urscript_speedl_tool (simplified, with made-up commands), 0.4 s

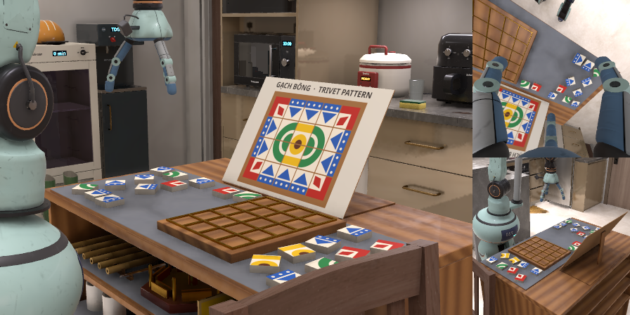R -176 133 1315, 0 100 0, -61 0 79, 142, tips 0 -82 147, 71 41 147, -71 41 147. Base. Camera 418, 0 21 98, 100 0 0

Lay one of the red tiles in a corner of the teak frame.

speedl(in_tool([0.000, 0.000, 0.000, 0.00, 0.00, 0.00]), a=5)
rq_move(0)
set_thumb([0.000, 0.000, 0.000])
set_index([0.000, 0.000, 0.000])
set_middle([0.000, 0.000, 0.000])
set_base([0.055, 0.067, 0.045])
